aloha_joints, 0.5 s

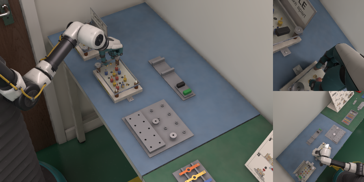R joints 13 1 92 0 -69 1, 520 -235 64, 0 0 -100, 100 -1 0, 18, tips 15 23 124, 16 67 125, 7 44 75, -10 40 66, -21 39 60. Torso joints 447. Base. Camera -387 -980 1145, 56 38 -74, 56 -83 -1
[0.235, 0.009, 1.614, -0.003, -1.202, 0.012, 0.18, 0.015, 0.023, 0.124, 0.016, 0.067, 0.125, 0.007, 0.044, 0.075, -0.010, 0.040, 0.066, -0.021, 0.039, 0.060, 0.447, 0.000, 0.000, 0.000]

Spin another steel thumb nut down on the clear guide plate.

[0.272, 0.028, 1.563, 0.016, -1.185, 0.011, 0.23, 0.015, 0.023, 0.124, 0.014, 0.077, 0.126, 0.006, 0.044, 0.075, -0.010, 0.040, 0.066, -0.021, 0.039, 0.060, 0.447, 0.000, 0.000, 0.000]
